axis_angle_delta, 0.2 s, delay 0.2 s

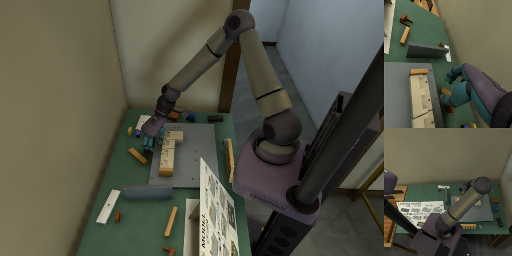R 508 59 126, 1 0 -100, 23 97 0, 36, tips 15 21 125, 24 72 125, 6 72 125, -10 40 66, -21 39 60. Base. Camera 74 635 889, 31 -66 -68, -89 -46 4

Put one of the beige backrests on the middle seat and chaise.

position: -3.7 4.0 -0.1; rotation: 0.00 0.02 1.00 19.7; gripper: 3.6; thumb: 0.0 0.0 0.0; index: 0.0 0.0 0.0; middle: 0.0 0.0 0.0; ring: 0.0 0.0 0.0; little: 0.1 0.0 0.0
